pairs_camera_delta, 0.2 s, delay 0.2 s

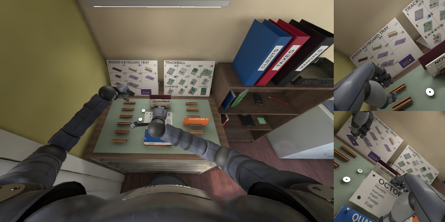R -55 48 671, -1 38 92, 3 -92 38, 87, tips 16 -5 124, 21 97 125, 4 97 125, -12 97 121, -28 94 108. L -254 -89 730, 0 43 90, -1 90 -43, 21, tips 16 -29 125, 21 -64 125, 4 -64 126, -13 -65 122, -27 -66 110. Base. Head 0 54. Camera 716, 0 -58 -81

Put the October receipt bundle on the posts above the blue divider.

R: position x=-3 y=+54 z=-1 rotation rx=-10.7 ry=+0.3 rz=-0.3 grip=-4 thumb thumb_x=-1 thumb_y=+3 thumb_z=+0 index index_x=+0 index_y=-1 index_z=+0 middle middle_x=+0 middle_y=+0 middle_z=+0 ring ring_x=+0 ring_y=-1 ring_z=+0 little little_x=+0 little_y=+0 little_z=+0 | L: position x=+0 y=+0 z=+0 rotation rx=-0.1 ry=-0.1 rz=+0.0 thumb thumb_x=+0 thumb_y=+0 thumb_z=+0 little little_x=+0 little_y=+0 little_z=+0 | base forward=+0 left=+0 turn_left=+0.0
